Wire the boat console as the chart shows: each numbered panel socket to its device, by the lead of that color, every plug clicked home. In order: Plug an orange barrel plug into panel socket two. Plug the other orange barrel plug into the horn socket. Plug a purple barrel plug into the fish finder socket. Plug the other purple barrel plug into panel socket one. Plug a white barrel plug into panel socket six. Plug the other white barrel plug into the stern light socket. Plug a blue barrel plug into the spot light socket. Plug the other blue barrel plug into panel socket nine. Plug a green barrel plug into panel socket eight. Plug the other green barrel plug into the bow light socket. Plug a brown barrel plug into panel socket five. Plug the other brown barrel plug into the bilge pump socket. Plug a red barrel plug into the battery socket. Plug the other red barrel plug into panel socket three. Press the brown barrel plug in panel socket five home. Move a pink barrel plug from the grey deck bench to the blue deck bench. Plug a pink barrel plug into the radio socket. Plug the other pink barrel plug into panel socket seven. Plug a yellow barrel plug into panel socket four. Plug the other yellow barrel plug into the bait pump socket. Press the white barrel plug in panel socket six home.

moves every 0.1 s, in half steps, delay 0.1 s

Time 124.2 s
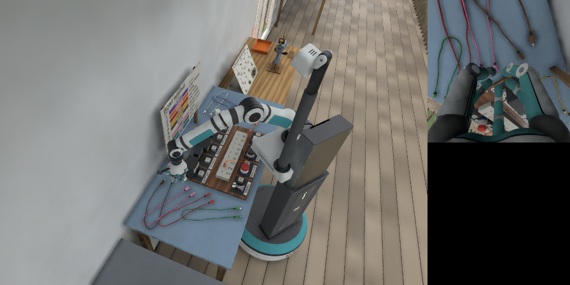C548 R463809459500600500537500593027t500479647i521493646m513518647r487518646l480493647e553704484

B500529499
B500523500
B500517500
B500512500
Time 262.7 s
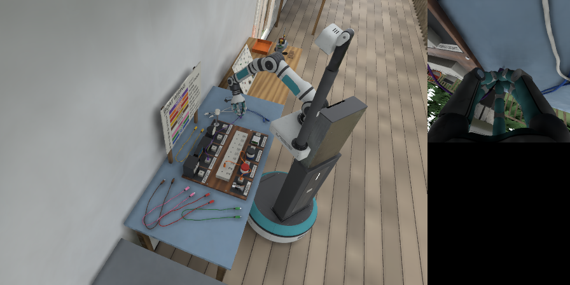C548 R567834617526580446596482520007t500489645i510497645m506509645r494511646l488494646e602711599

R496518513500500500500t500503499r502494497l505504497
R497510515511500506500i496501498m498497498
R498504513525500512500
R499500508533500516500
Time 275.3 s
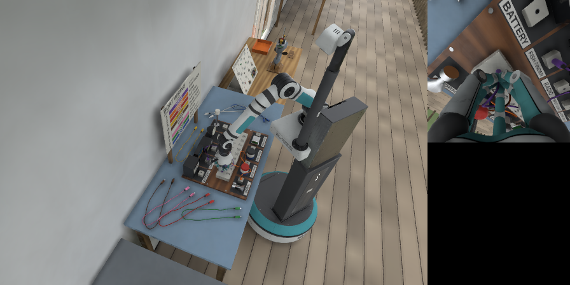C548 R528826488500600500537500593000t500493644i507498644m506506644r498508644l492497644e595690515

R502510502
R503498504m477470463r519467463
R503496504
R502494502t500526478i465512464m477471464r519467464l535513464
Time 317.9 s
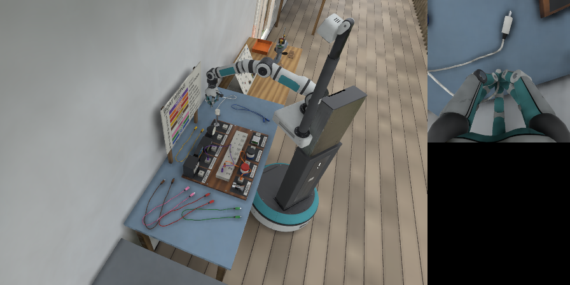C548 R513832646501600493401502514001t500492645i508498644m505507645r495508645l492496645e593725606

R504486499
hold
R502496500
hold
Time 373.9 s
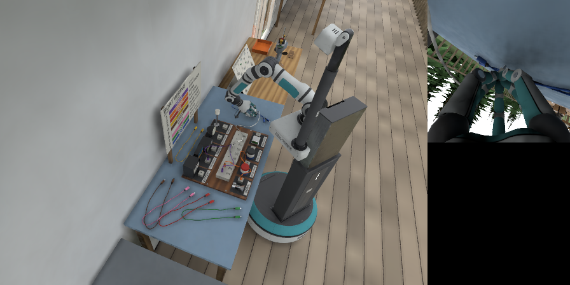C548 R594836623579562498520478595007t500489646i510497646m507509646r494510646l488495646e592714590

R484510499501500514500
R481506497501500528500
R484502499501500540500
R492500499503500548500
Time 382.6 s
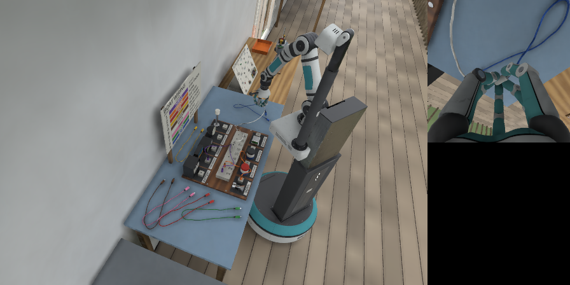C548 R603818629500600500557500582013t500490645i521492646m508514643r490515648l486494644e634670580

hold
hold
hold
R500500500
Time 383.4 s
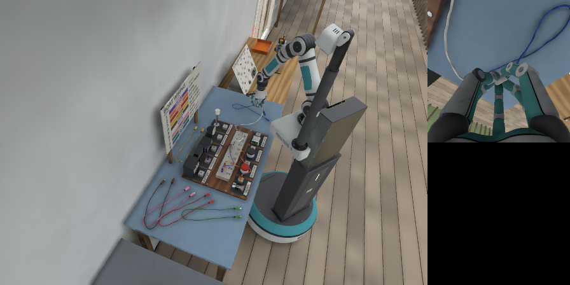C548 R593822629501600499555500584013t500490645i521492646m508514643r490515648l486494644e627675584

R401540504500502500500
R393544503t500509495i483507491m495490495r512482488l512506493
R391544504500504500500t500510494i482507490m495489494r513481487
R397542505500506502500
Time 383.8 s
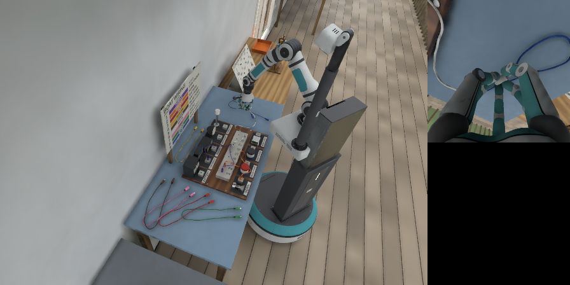C548 R573830630502600498556500583012t500491645i520492646m506514643r490515648l487494644e615684587

R411536504
R425530503503502504500
R440522503503502504500
R456518502503502504500
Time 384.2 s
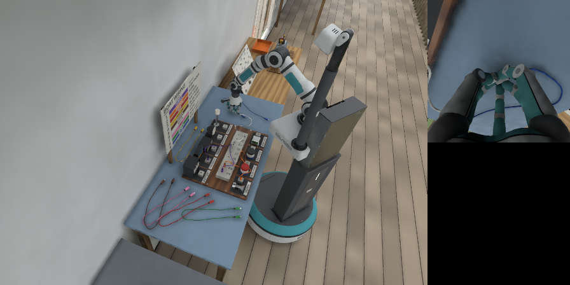C548 R553839631502600499558500581011t500491644i512492643m506514643r493515648l488494643e603696589

R478516502
R496512499
R502506500
R502504500i491506495m496489494
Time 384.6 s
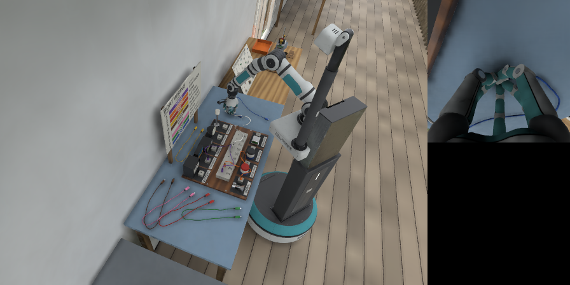C548 R549842631501600500559500581011t500491644i512492643m506514643r493515647l488494643e599701589

Rt500502497i496505497m499493496r506487491l505504496
Rt500491501i506501502m505501501r498498497l495501501
Rt500483502i512499503m509507503r492506499l487498503
Rt500484503i513499504m510508504r491508500l486499504
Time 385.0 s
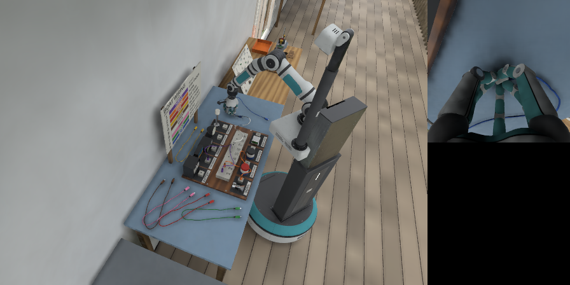C548 R549842631501600500559500581015t500487644i514491643m508515643r492515646l486493643e599701590

Ri513500503m510508504r491508501l487499503
Ri509501502m509508504r496504501l495499501
Ri503501500m509508504r499501500l499499500
Ri499501500m509508504r501499500l501500500
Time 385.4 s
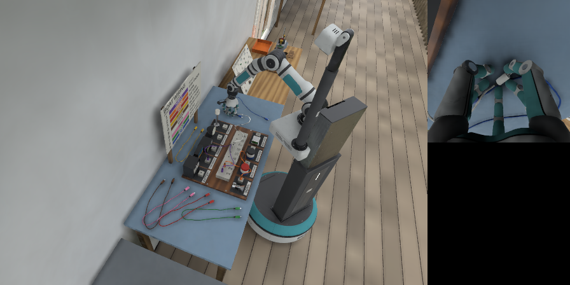C548 R549842631500600500559500581036t500473647i528491647m513519645r483523647l473492647e599701590

Rm509508504
Ri498500500m510508504
R504500499m510508504
R504498499m510508504
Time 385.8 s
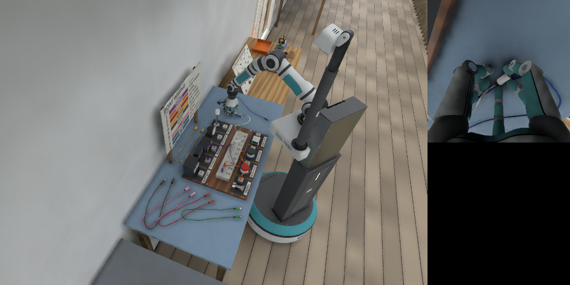C548 R549842631500600500559500581036t500473647i527491647m515520645r484522647l474492647e599701589

R502496502m509508504
R502492502m507508504
R504482499
R504474499m503504502
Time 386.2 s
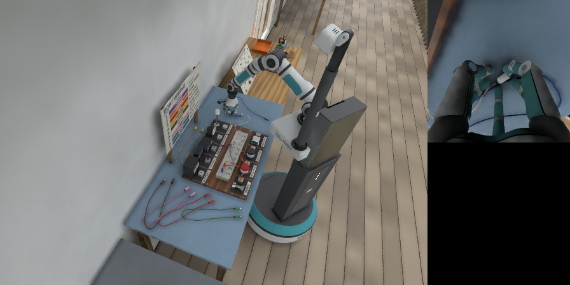C548 R549841631500600500559500581043t500473647i526491647m522527649r484522647l474492647e600701589

R502462500m496496499
R502454500m493494497
R504448497m494494497
R504450497
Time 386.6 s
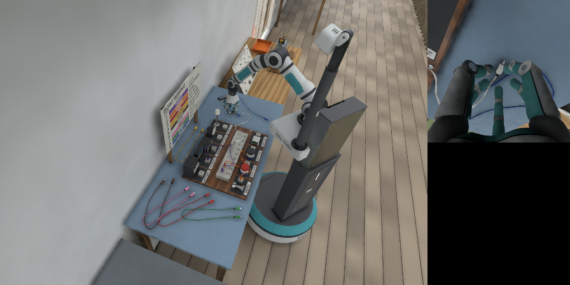C548 R549833631500600500559500581040t500473647i526491647m518524648r484522647l474492647e602696587

R502468500
Rm499499500
R502498500
hold
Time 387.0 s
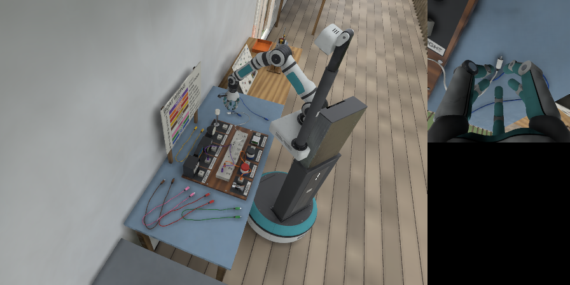C548 R549827631500600500559500581038t500473647i526491647m516522647r484522647l474492647e604692586

hold
hold
hold
R504498499502498502500t500501500i499500500m499499500l501500500
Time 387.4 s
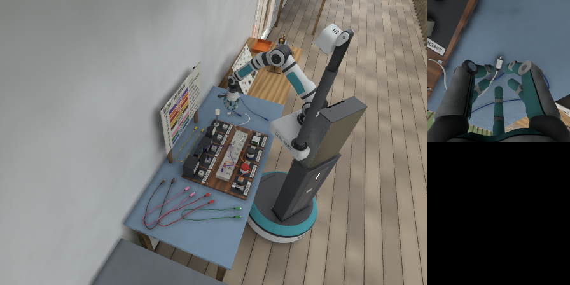C548 R549827631500600500559500581038t500473647i526491647m516522647r484522647l474492647e604692586

R512498500519488505500t500504500i496501500m497497500r502497500l504501500
R522500500534478510500t500505500i495502500m497496500r503496500l505502500
R526498497536474518500t500501499i498501499m499499499r501499499l502501499
R526498499531474525500t500508496i488504494m492489494r507490494l512504494
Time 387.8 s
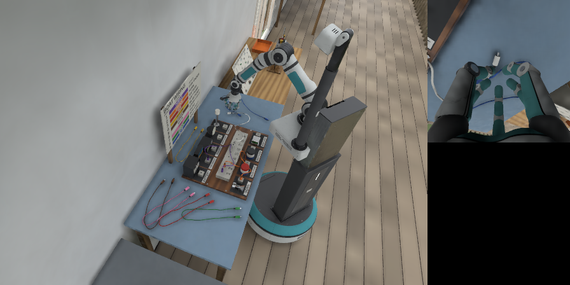C548 R552828632491598519548487587030t500477646i522493647m513519647r486519646l478493647e607686581

R522500498521478527500t500501500i498501500m499499500r501498500l502500500
R518502497511482526500t500506498i491503496m494492496r505493497l509503496
R514500501506488521500t500514493i481506488m489484488r511484489l519506488
R511498502503492516500t500498501i504499502m503503502r498503502l496499502
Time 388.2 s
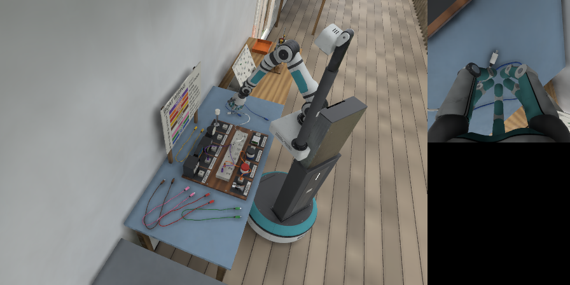C548 R555828632472592527538485591016t500483644i514495643m508512643r491513643l486495643e611682581

R508498499500492510500
R510500500498492513500t500492504
R517502503492488524500
R521506504488484535500m501502501
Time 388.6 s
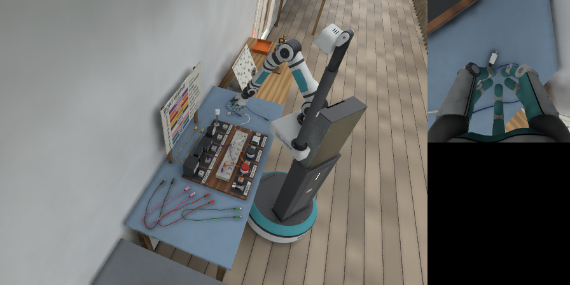C548 R556828632457587523533491594026t500479646i520494646m512516646r488517646l480494646e616682585

R523510504481484540500
R521514504475484541500
R517520503476486535500
R513526502478488526500
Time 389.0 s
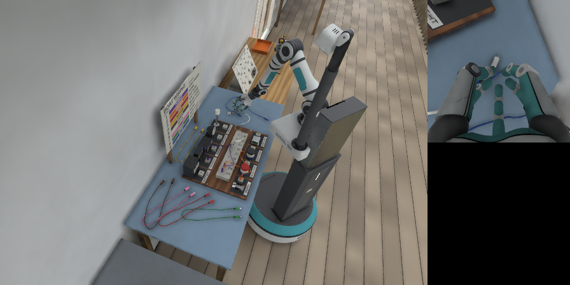C548 R560831632433574503521515597027t500478647i521494646m513517647r487517646l480494646e622690599

R506518501486492515500
R504506499
hold
hold
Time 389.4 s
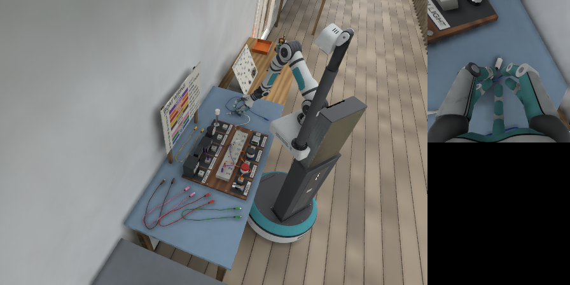C548 R560834632428570496517522596027t500478647i521494646m513517647r487517646l480494646e623694604

R503498504501490494500
R501498508502484487500
R501498506502488489500
hold
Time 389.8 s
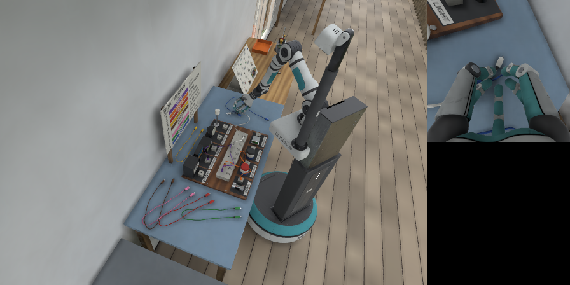C548 R560834633433574492511521597027t500478647i521494646m513517647r487517646l480494646e623694603

hold
hold
R483502497t500498500i502499500m501502500r499502500l498499500
R464508492500502500500
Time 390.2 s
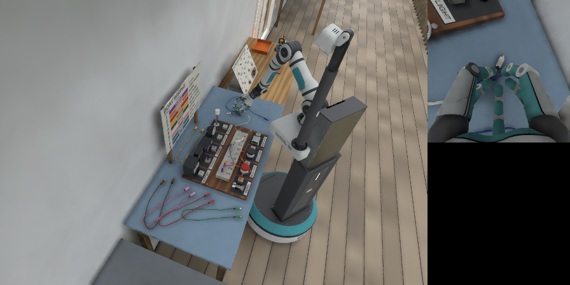C548 R560834633434574491510520597027t500478647i521494646m513517647r487517646l479494646e623694603

R457516489
R460520491
R474520493
R489516498t500502500i499500500m499498500r501499500l501500500
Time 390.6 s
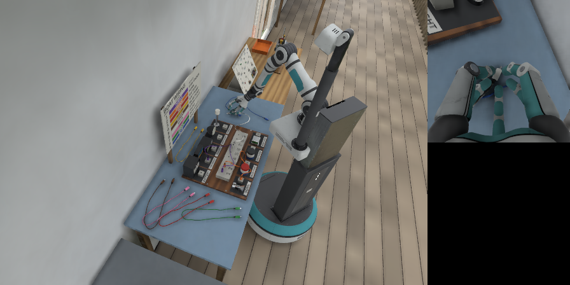C548 R551838631434574492511521597031t500476647i522493646m514519647r486519646l478493646e617698602

R500512498t500505500i495502500m497495500r503496500l505502500
R502508500t500509500i492503500m495493500r504493500l508503500
Rt500510500i490503500m497495500r505492501l510503500
R502504500t500505500i495502500m496495500r501496501l504502501
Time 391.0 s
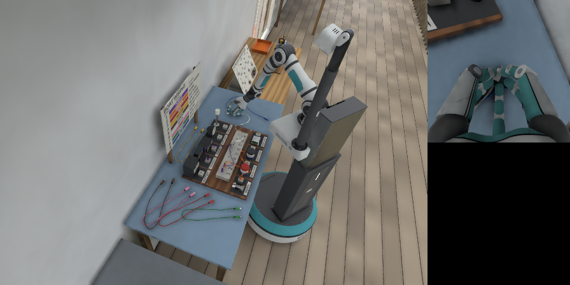C548 R550841631434574492511520597018t500483647i517495647m510514647r491514646l484494647e615700603

Rt500504500i495502500m497496500r502496500l499500500
R504500499t500504498i495501497m496495497r501495497l505503497
Rt500507496i491503495m494492494r504491495l509505495
R506498499i492502495l510505495
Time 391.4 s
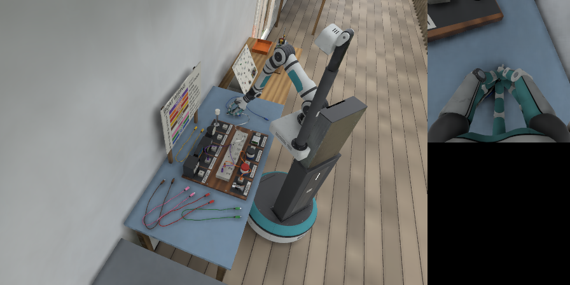C548 R550841631434574492511520597007t500490646i511497646m507509646r494511646l488494646e615701603

Ri493502496
hold
hold
hold
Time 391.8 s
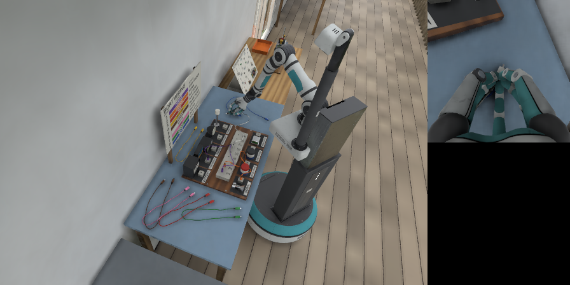C548 R550841631434574492511520597006t500490645i510497645m507509646r495510646l488494646e615701604

hold
R504496499
R504492499
R502486500
R502482498502498498500
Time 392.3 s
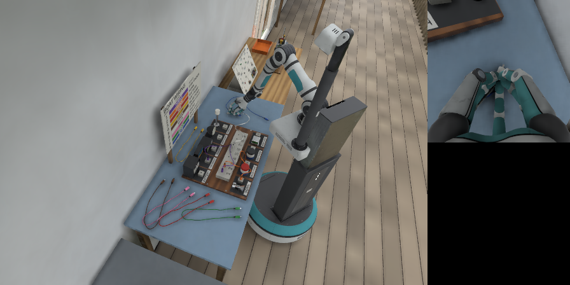C548 R551840631434574492511520597006t500490645i510497645m507509646r495510646l488494646e615700603

R504476497520490488500
R508472497538480477500
R507472495545474469500
R509478494545474467500
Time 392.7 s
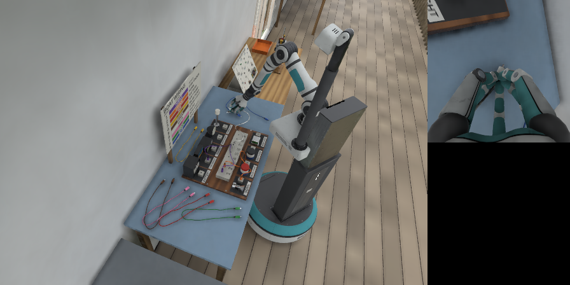C548 R551835631443582500502501600006t500490645i510497645m507509646r495510646l488495646e615693598

R511482494543472466500
R511484492541472466500
R510488490537472467500
R510492490535474467500
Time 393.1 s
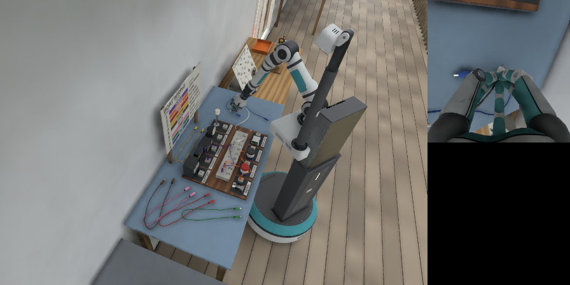C548 R554832630463591519477472593006t500490645i510497645m507509646r495510646l488494646e612686587

R510494490532474466500
R508496488532472462500
R508498486531472460500
R507502484531470458500
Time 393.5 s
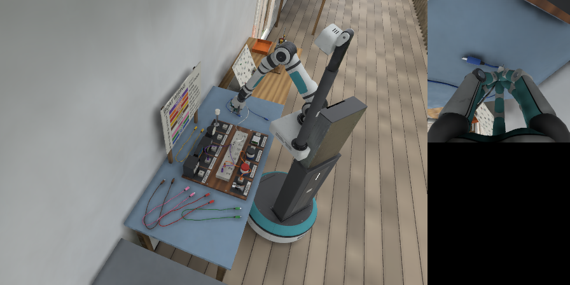C548 R556831628485591538445460574006t500490645i510497645m507509646r495510646l488494646e606684577

R505504485531470456500
R501506486528472454500
R497508486528472454500
R497512486526474453500
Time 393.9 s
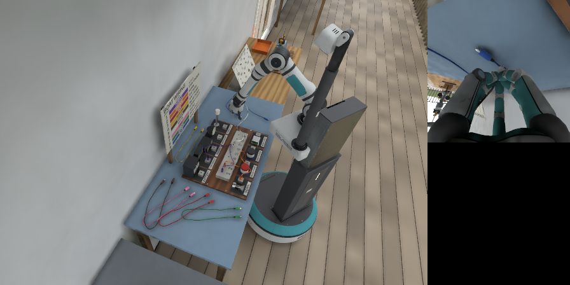C548 R557832626503584554422468553006t500490645i510497645m507509646r495510646l488494646e599688572

R498510488520482466500
R501504494510492486500
hold
R504498501500500500500
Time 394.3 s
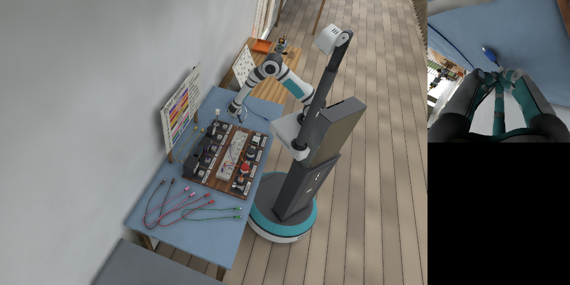C548 R556834625512575565411480540006t500490645i510497645m507509646r495510646l488494646e591695568

R502498500
hold
R502504498502500500500i494502497m496495497
R501512496506500499500t500504499r502494497l507504496
R502516487502500500500t500503499i495501498
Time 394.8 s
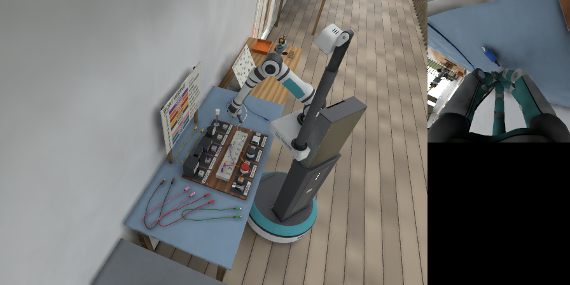C548 R556834625512575565411480540006t500490645i510497645m507509646r495510646l488494646e591696568

R501516482492500501500m496495497
R503510481478500504500l506504497
R505506481463500507500m497496497l508503496
R506504489455500508500l509502496
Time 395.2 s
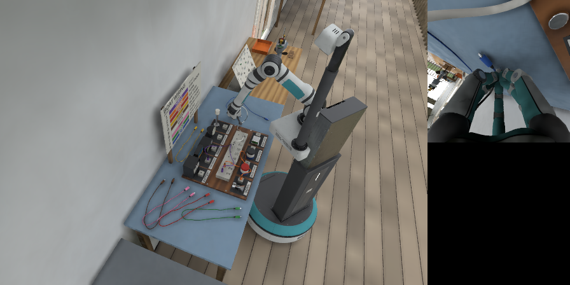C548 R556836622512578561411481541007t500490646i510497646m505509645r492512647l486496647e590696567

R508504499455500508500m499496498
R505504507457500508500
R506502511461500509500i495501497
R506502513463500509500m498497498
